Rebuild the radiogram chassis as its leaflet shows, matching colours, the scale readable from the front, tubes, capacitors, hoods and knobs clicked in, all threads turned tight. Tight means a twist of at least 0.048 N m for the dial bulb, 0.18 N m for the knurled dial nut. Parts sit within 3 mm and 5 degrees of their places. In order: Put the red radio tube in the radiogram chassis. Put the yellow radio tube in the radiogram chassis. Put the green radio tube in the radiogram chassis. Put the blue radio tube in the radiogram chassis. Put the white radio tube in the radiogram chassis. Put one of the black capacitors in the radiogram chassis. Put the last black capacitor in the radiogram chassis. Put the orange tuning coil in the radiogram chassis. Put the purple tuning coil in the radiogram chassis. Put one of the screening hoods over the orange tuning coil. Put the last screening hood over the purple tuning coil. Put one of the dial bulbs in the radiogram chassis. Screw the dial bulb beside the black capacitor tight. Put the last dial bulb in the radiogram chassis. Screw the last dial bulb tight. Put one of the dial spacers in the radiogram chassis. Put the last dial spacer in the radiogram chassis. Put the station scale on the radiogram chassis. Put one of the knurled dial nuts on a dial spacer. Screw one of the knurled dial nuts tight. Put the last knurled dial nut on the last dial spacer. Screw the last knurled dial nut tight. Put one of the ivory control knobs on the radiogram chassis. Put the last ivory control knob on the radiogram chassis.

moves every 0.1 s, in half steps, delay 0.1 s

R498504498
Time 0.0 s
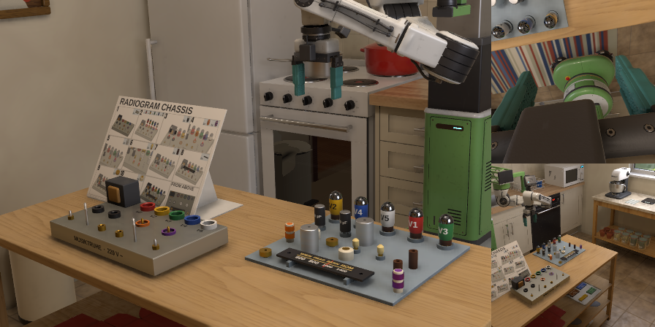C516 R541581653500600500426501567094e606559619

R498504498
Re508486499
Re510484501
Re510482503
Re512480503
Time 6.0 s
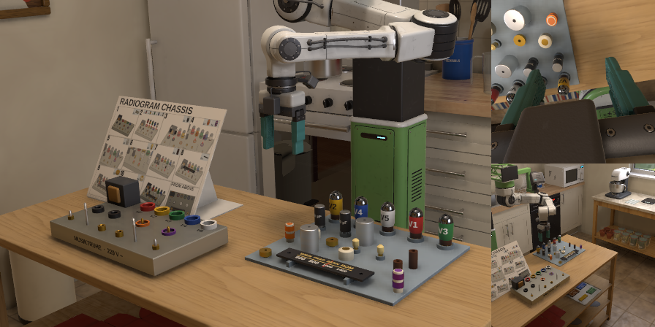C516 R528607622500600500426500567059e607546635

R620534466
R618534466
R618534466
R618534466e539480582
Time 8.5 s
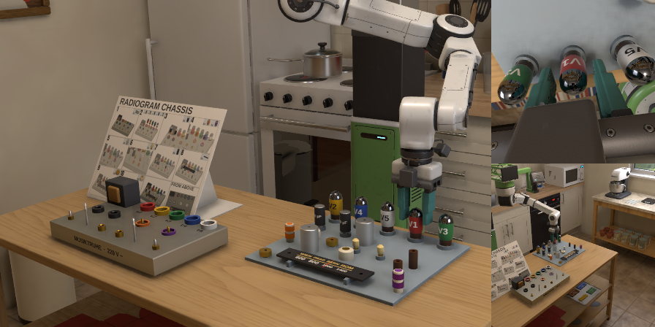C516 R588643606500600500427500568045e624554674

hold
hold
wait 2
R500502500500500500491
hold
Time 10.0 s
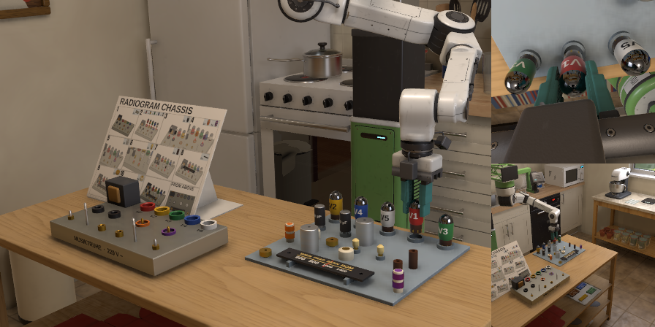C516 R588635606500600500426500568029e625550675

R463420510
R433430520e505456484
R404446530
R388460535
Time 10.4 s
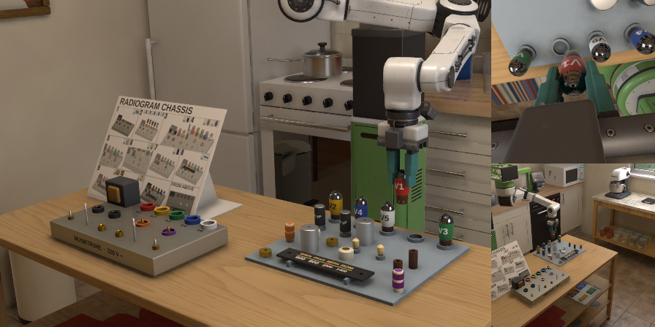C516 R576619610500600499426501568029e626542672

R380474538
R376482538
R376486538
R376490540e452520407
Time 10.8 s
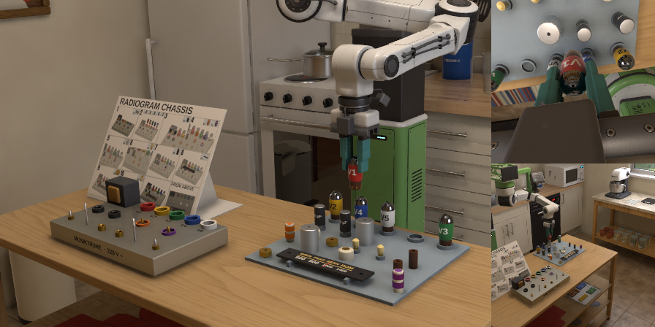C516 R551614618500600500427501568029e621545659

R374494540e443524399
R374498540e427532395
R374500540e411540394
R376502540e397542397
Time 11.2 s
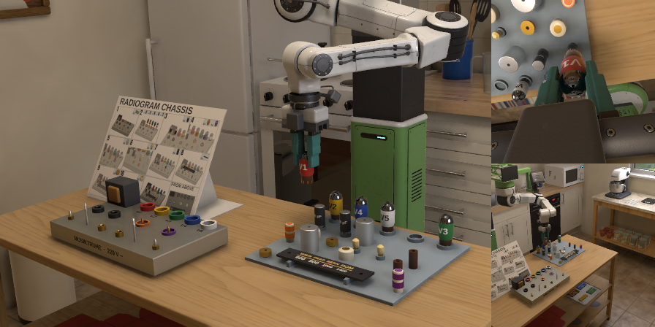C516 R525613626500600500427500568029e606551637

R376504538e383542403
R376506538e370540412
R374508540e361538423
R374510540e356538437
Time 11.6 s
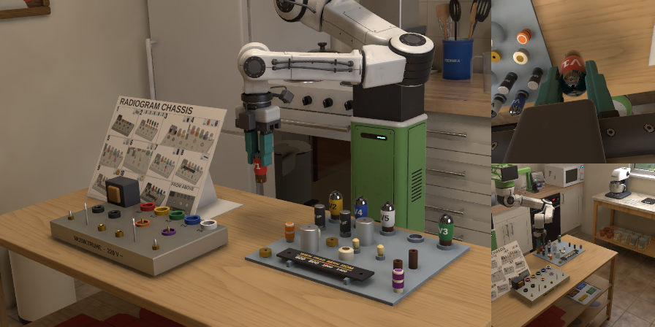C516 R499614634501600500426501568029e580560619

R376512540e355532451
R376514540e353528465
R376516538e356522477
R376518540e359518489
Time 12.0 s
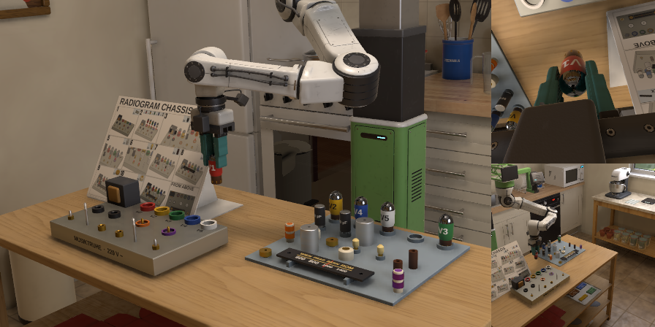C516 R473617642501600500426501568029e549567611

R376520538e364514501
R378524538500502502500e371512512
R384530536e381510520
R394536533e395510525
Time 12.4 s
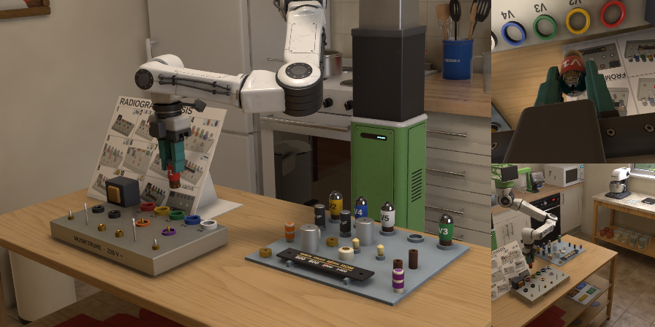C516 R448621650501600500427501568029e521570613

R421538523500500502500e427510523
R451536513e459508517
R478522503
hold
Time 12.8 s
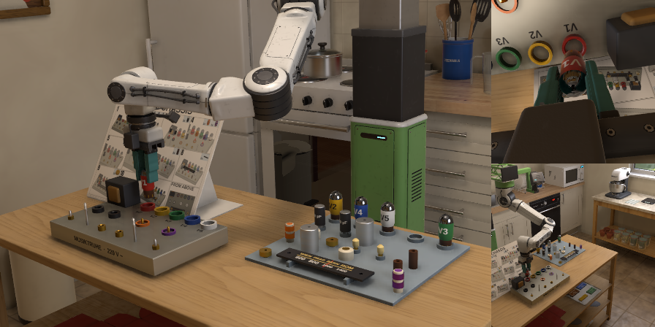C516 R436628654500600500427500568029e510572617

hold
R500502500
R500502500
R500508500
R498520498
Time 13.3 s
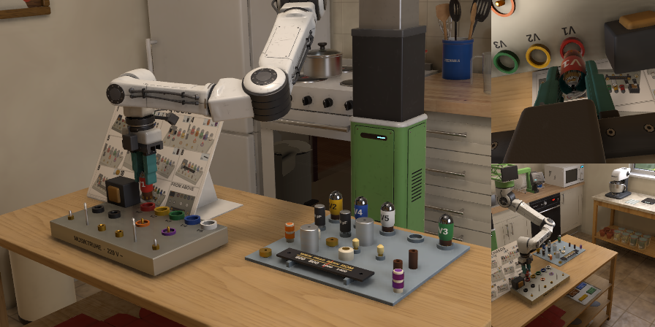C516 R436628654500600500427500568029e510572617

R498528496
R498526498
R500524500
R500522502
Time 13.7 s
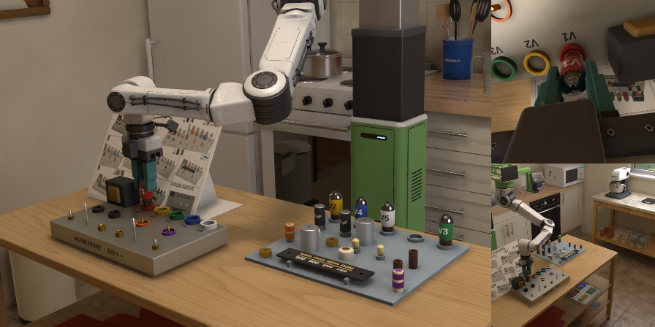C516 R436634654500600500427500568029e511574619

R502522500
R502526500
R502530500
hold
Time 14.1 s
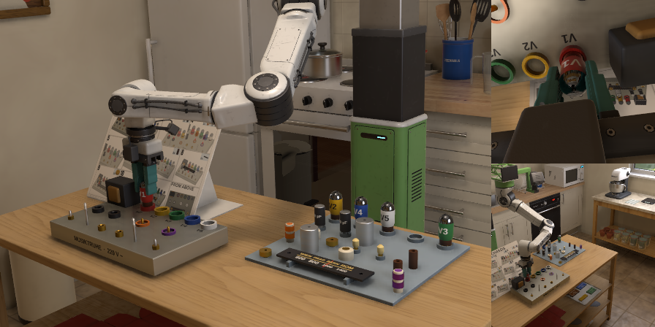C516 R436634654500600500427500568030e511575619

R502524502
R500516502
R500508502
R500502500
R500498500
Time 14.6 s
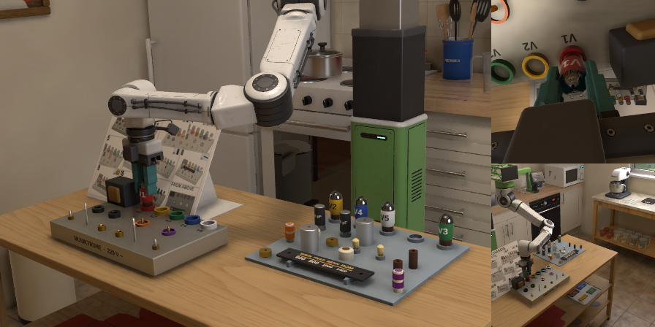C516 R436634654500600500427500568030e511575619

hold
hold
R500502500
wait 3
R500500500500500500510
R500498500500502500508
hold
hold
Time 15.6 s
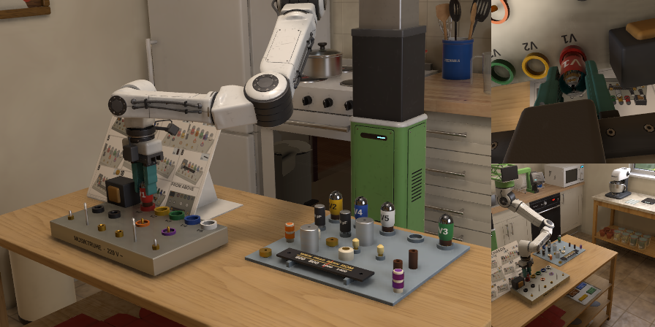C516 R436634653500600500427500569035e511575619

hold
R500498502
R500476502
R502454500500498500500
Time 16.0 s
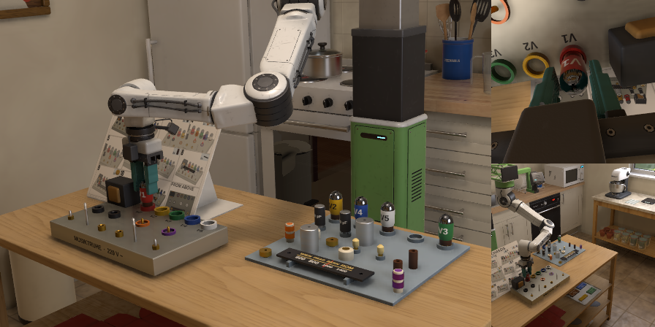C516 R436632654500600500428500569038e511574619

R506448496
R513452489500500500508
R538462469e538478475
R567470450e572478469
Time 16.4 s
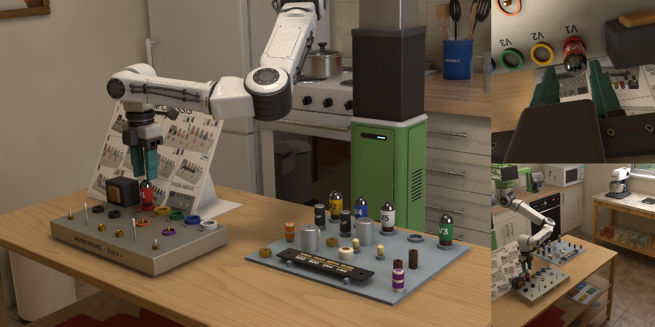C516 R438622652499600500427500569038e514570615

R592480436e602484471
R606486433e621488478
R616492436500498498500e631488487
R621496444e636488499
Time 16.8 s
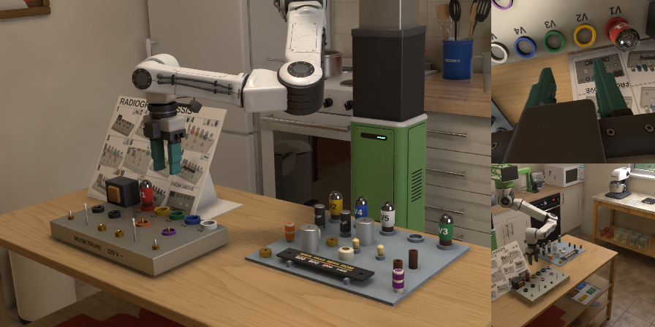C516 R460618637499600500427500568046e538568611

R623498452e639486511
R626502460e640486523
R628504470e641482535
R631506479e641478547
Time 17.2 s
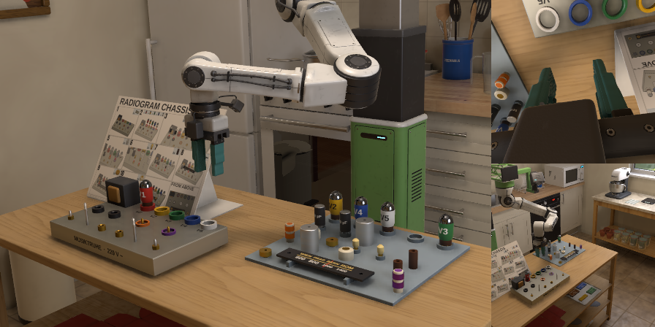C516 R483617629500600500427500568046e568565615

R632508489e640476561
R632512497e635474575
R633514507e630470590
R629518518500498500500e623466602
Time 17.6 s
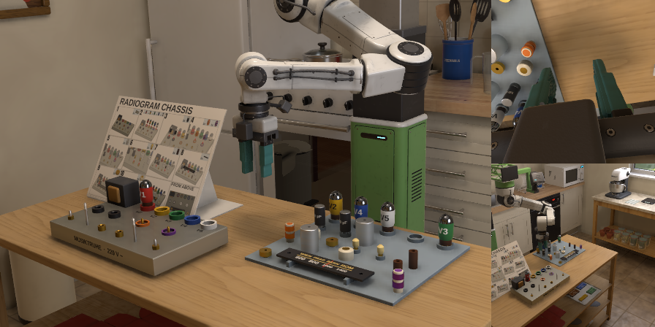C516 R510619628500600500427500568046e596560631

R626522530
R623528538
R613534547
R599542550
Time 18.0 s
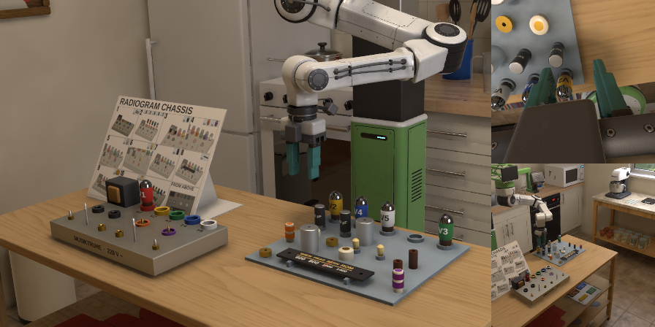C516 R536624634499600500426500568046e618553657

R569546540
R540542523
R517528509
hold
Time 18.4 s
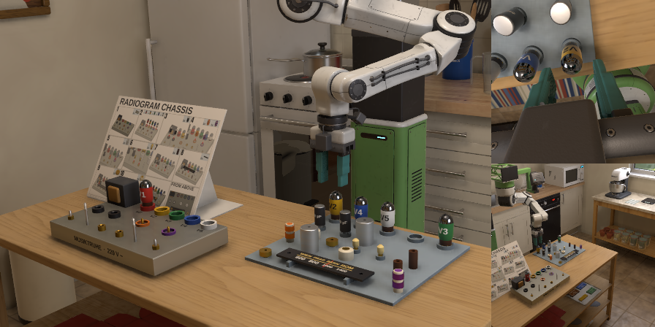C516 R549632641499600500426500567046e624552670

hold
hold
R502512502
R502526502
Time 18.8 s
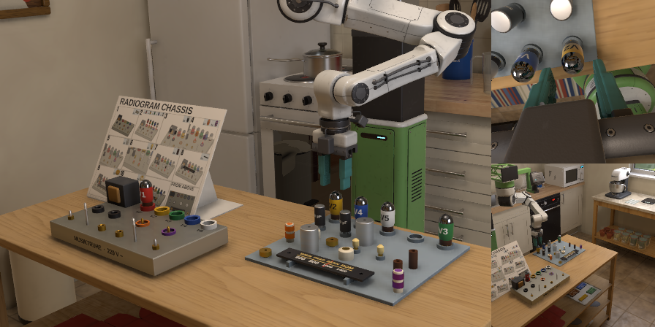C516 R549633641500600500426500567046e623552670

R502538502
R500544500
R500540500
R500534500500498498478
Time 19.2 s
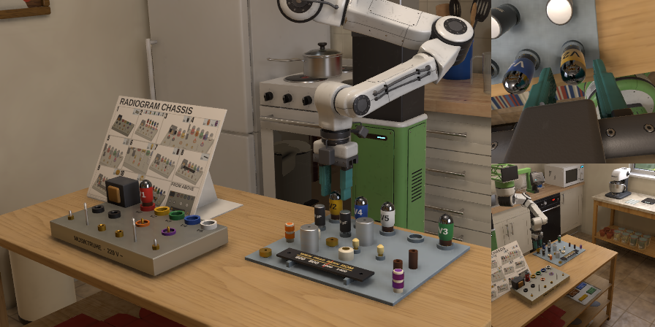C516 R549641641500600500426500567046e622556671

R500522500
R500512500500500500500
hold
hold
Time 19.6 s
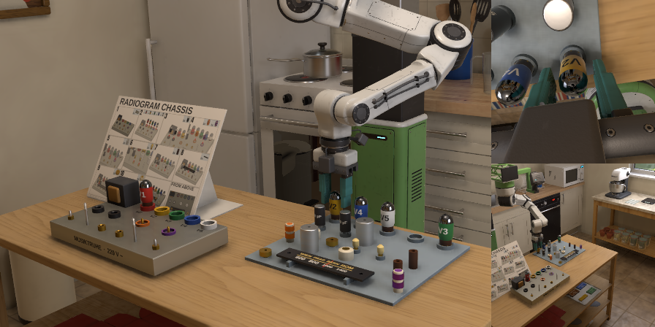C516 R550644641500600500426500567036e622558671

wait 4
R500502500500500500491
hold
hold
R500476500
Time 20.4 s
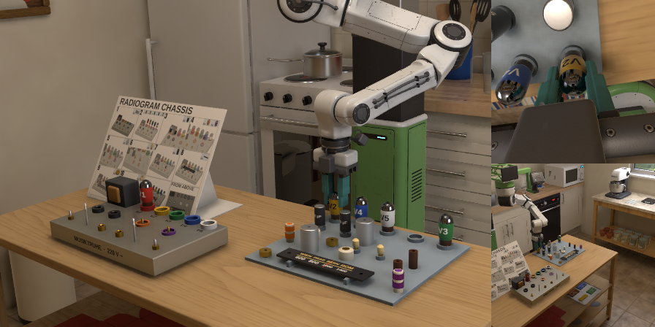C516 R549643641500600500426500567030e622558671

R496450498
R483422489
R464408476
R440412464
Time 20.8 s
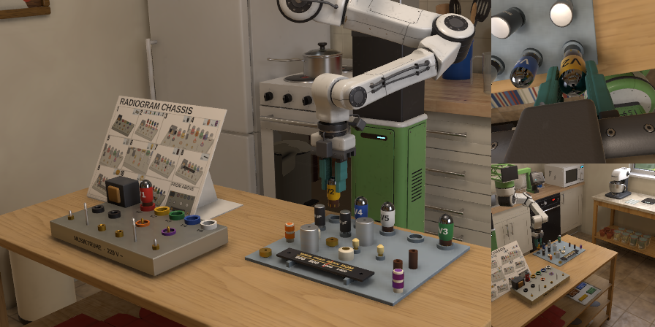C516 R545626638500600500426500567030e622552666

R415428455
R395450453
R385466457
R378480468
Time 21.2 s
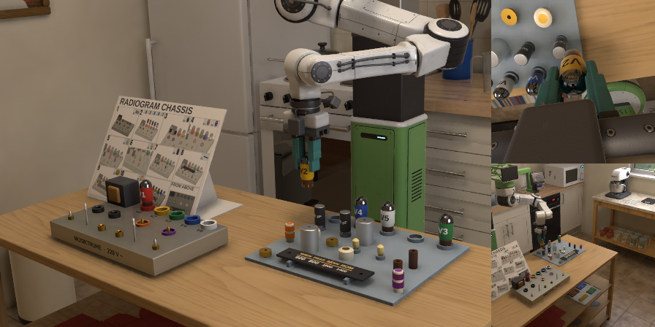C516 R523616629500600500426500567030e608555641

R374488476e382522387
R371496486500502500500e371518398
R371502494e370520416
R372508506e367522433
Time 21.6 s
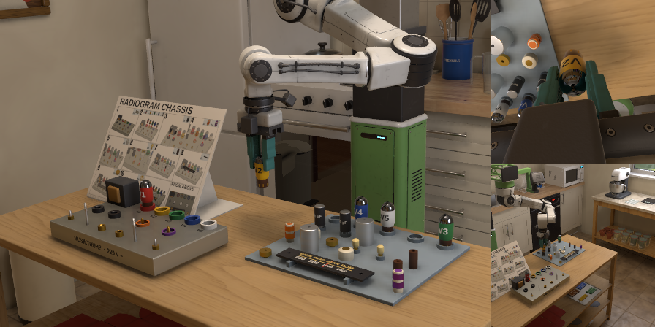C516 R500615626501600500427500568030e581560620

R373510514500500502500e366522447
R373514524e365522461
R376516532e366520473
R380522540e369518485
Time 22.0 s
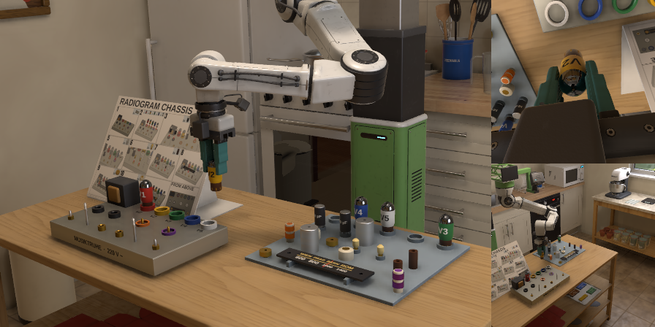C516 R474617631501600501426500568030e553565611

R385526546e371518496
R393532551e382518506
R405536552e395518513
R432540538
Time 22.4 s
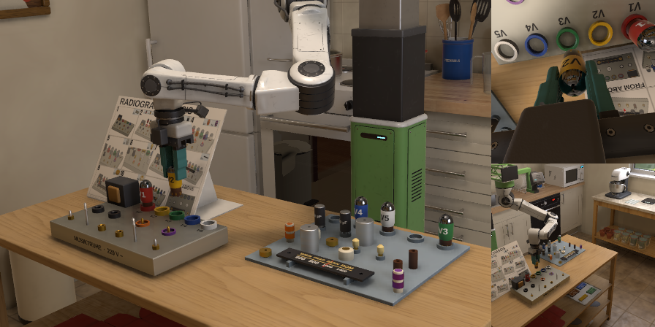C516 R451623641501600500426500568030e528569612

R460536525
R483524511
hold
hold
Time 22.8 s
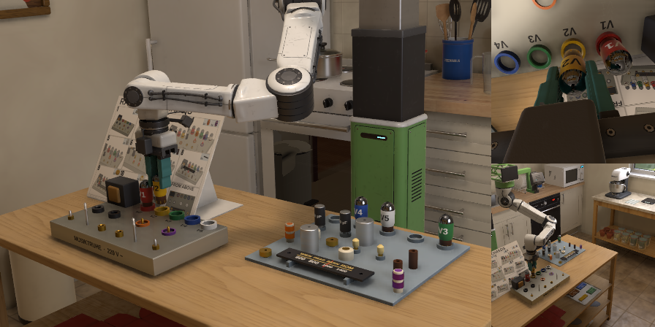C516 R446628645500600500426500568030e523572614

hold
R500514500
R498524500
R498528500
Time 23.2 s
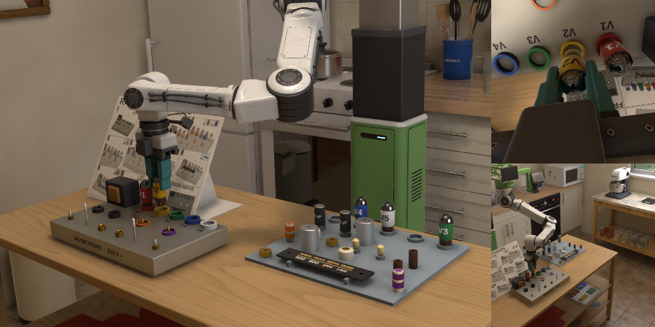C516 R446630645500600500427500568030e523573615

R500524500
R502522500
R500524500
R500524500
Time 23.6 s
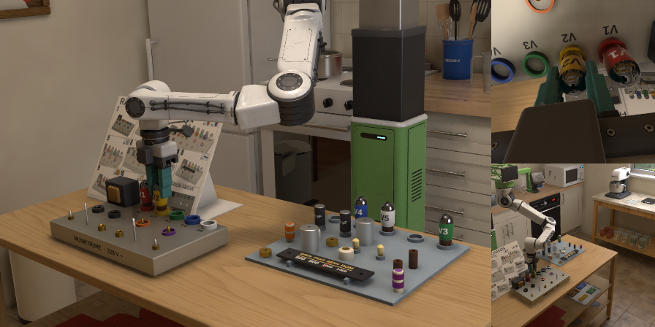C516 R446634645500600500426500568030e523575616

R500528502
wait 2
R498520500
R498512500
R498504500
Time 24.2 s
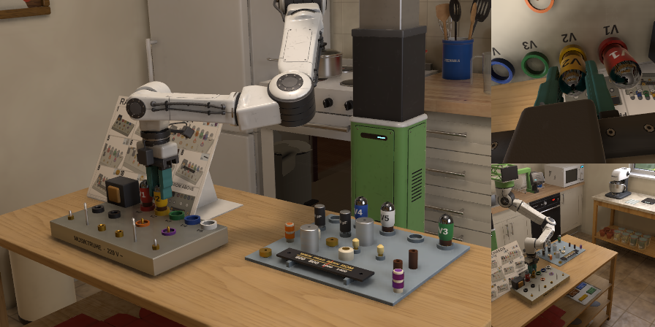C516 R446634645500600500426500568030e523575616

R498500500
R498498500
hold
hold
R500502500
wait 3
R498500500500502500510
R498498500500502500508
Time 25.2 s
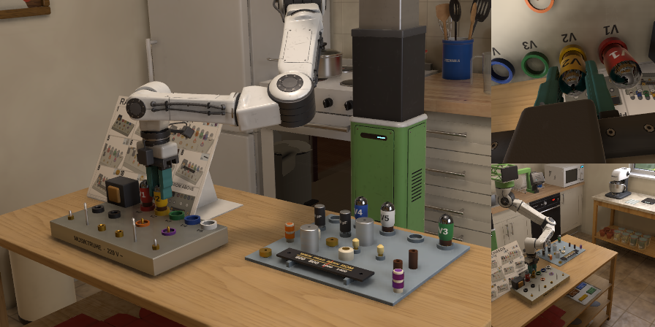C516 R446634645500600500427500568030e523575616

hold
hold
hold
R500498500
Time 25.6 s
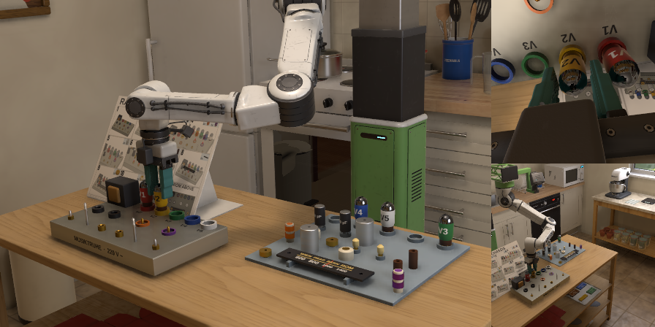C516 R446634645500600500427500568038e523575616

R500476500
R500454500
R506446498
R518452495500498500508
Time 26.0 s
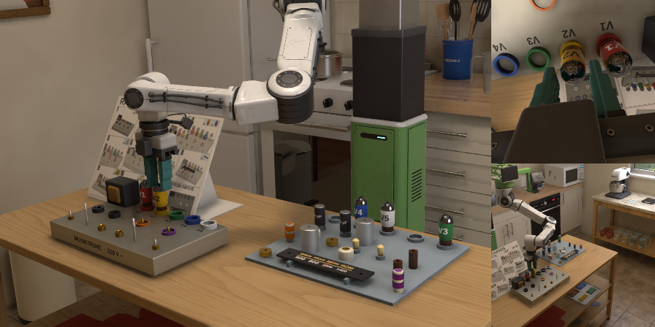C516 R446625644500600500427500568038e523572614

R547460485
R579468475e577480481
R606476465e609480485
R620482462e628482496
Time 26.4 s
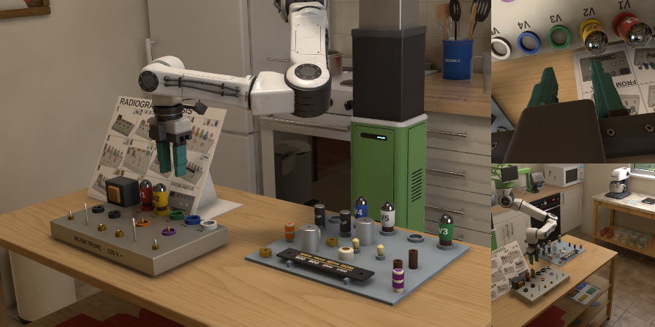C516 R460618640499600500427500568046e538569611

R626486460e641480507
R626492460
R628496460
R628498460
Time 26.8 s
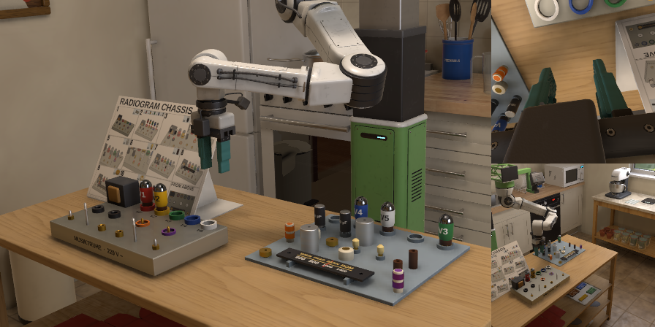C516 R490616630499600500426499568046e567565615

R628498458
R628500460e631460566
R626502460e621454572
R626504460
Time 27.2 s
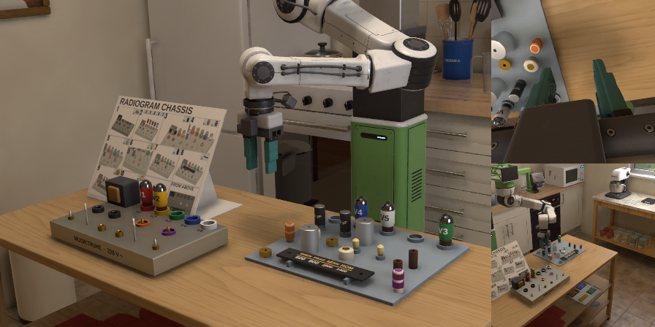C516 R513615623499600500427499568046e595558629

R628506458
R628508460
R626508460
R626510458
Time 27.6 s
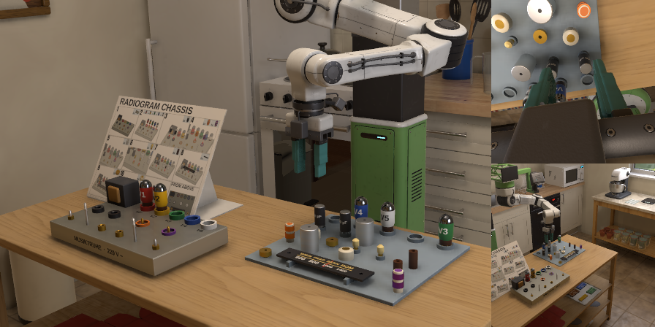C516 R539616614499600500426499568046e614552648

R626512460
R626514460e539472570
R626516460e530476560
R626520460e523480551
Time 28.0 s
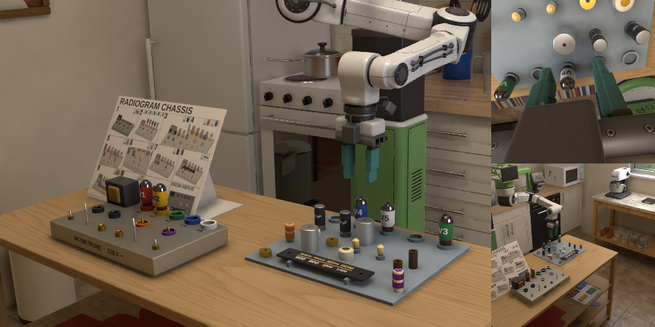C516 R565619606499600501426499568046e622547663

R626524460
R622528460498498498500
R616536462
R604542467
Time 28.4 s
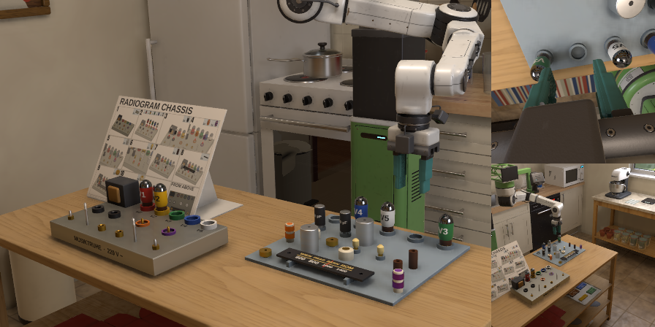C516 R590624598500600500426500567046e625547670

R575546477
R543544485e496512494
R516530493
hold
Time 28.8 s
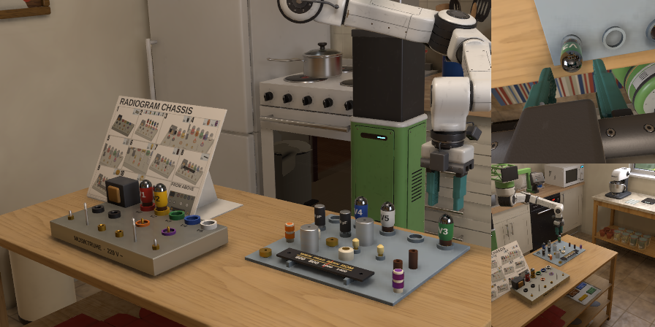C516 R601632594500600500426500567046e624551670

hold
hold
hold
R500522500
R498544500
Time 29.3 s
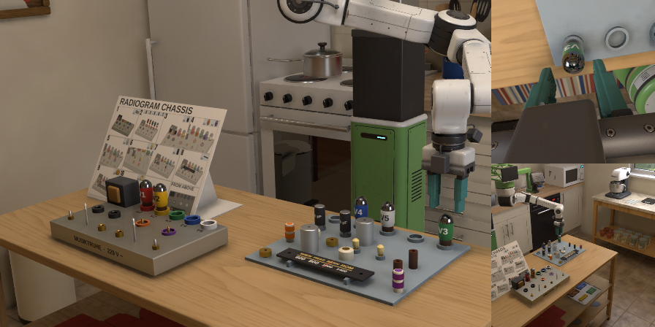C516 R601633594500600500426500567046e624551670

R498556500
R498550500500500500478
R500532500
R498516500
